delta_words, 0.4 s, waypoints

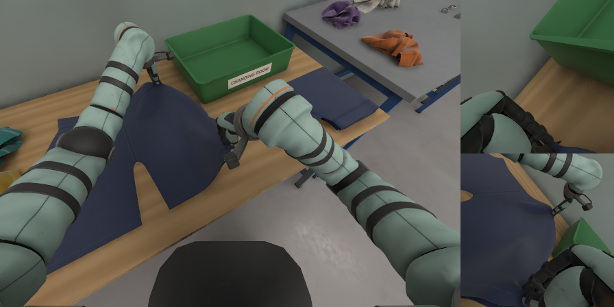R -4 358 238, 0 100 1, -59 0 81, 0, tips 14 35 103, 19 45 106, 5 42 106. L -273 421 555, 0 100 0, 45 0 -89, 0, tips 12 -25 105, 18 -38 104, 3 -38 105. Base. Head 0 48. Camera 480, 0 87 50, 100 0 0

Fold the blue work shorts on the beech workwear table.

R left 32 up 39 near 17 tipnear 1 open 1t502523489i497482491m499491495 L left 7 up 17 near 5 ccw 1 close 1t504470488i497517491m502508495 B500500500 E500500
